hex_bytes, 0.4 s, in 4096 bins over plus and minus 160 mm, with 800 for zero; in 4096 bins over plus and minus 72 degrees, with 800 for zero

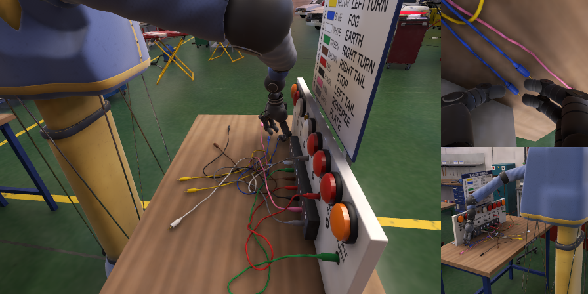R 222 517 907, 14 97 20, -44 -12 89, 29, tips 0 -27 159, 15 25 160, -15 25 160. Base. Camera 538, -3 53 85, 100 6 0

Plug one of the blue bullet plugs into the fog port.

8307DC8AE800800800CE5800800800800800800800800800800800800
